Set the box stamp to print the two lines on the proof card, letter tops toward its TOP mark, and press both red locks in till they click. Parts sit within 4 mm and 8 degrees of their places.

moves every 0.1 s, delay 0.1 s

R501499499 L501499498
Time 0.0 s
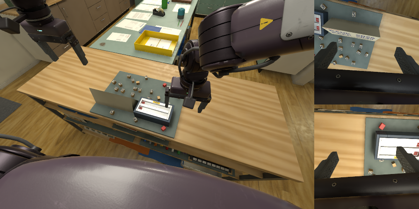C556 R524595314500600500402500520110e569483262 L421570349500600500402500520110e402494275

R501496499 L501496498
R501490499e499491501 L501489499e502491502
R501482498e499483502 L501481499e501482503
R501479498e499479503 L501478498e501479503
R500481498e499481504 L501480498e500480503
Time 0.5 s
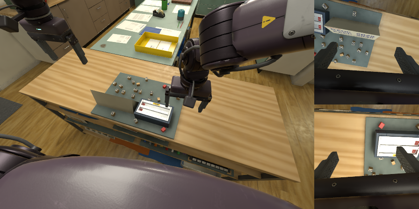C556 R524595314500600500402500519110e569483261 L421569349500600500402500519110e402494275

R500486499e499486504 L501486498e500485503
R501494499e499494503
L500499499
hold
hold
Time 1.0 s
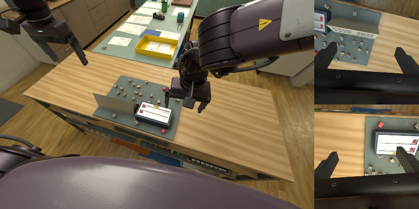C556 R524595314500600500402500519110e569483262 L421570349500600500402500519110e402494275

hold
B500501500
B501505500
B504513501
B506521502
B508529503
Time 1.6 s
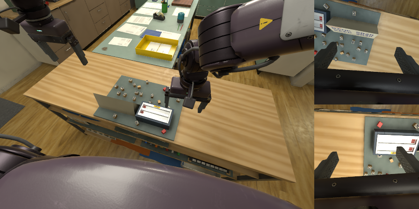C556 R524595314500600500402500519110e567483263 L420569349500600500402500519110e400494276

B509535503
B511541504
B512546504
B513551504
B514554505
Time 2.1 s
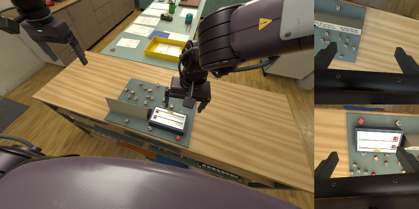C556 R524595314500600500402500519110e568483262 L420570349500600500402500519110e401494275

B514555505
B514555505
B515555505
B515554505
B513551505
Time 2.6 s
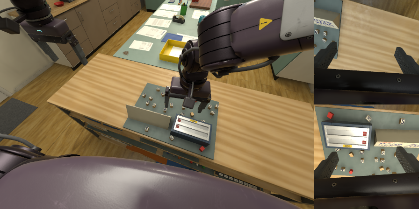C556 R524595314500600500402500519110e566483263 L421570349500600500402500519110e399494276

B512547504
B511541504
B509536503
B508529502
B506522502
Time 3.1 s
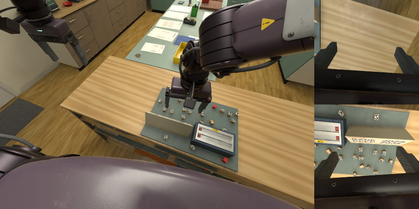C556 R525595313500600500402500519110e569483262 L421570349500600500402500519110e402494275

B504514502
B502506501
hold
hold
R503504504500503500500e501506512
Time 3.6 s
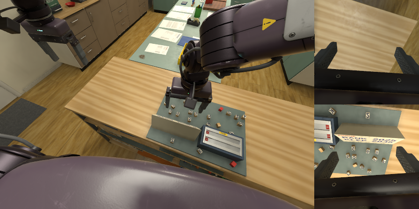C556 R525595313500600500402500519110e570483261 L421570349500600500402500519110e402494275

R504511512500507500460e505512522
R508521522500513500460e503517529
R513528531500518500460
R516533535500521500460
R518536536501522500460
